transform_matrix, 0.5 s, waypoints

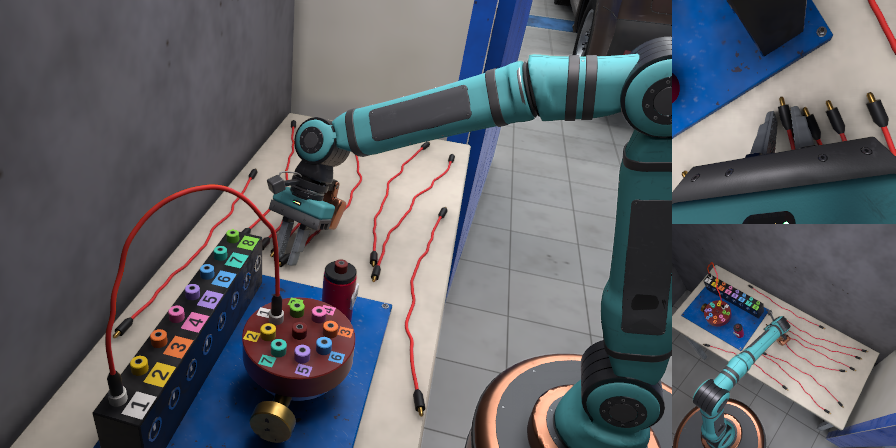R 731 -51 16, 21 41 -89, 89 -46 0, 21. Base. Camera 600 834 704, 4 -83 -56, -99 -10 7
matrix: 0.409 0.888 0.211 0.731 0.789 -0.460 0.408 -0.051 0.459 0.000 -0.888 0.016; gripper: 0.021
base: 0.000 0.000 0.000

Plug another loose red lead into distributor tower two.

matrix: 0.411 0.888 0.207 0.731 0.792 -0.460 0.401 -0.050 0.452 -0.001 -0.892 0.017; gripper: 0.000
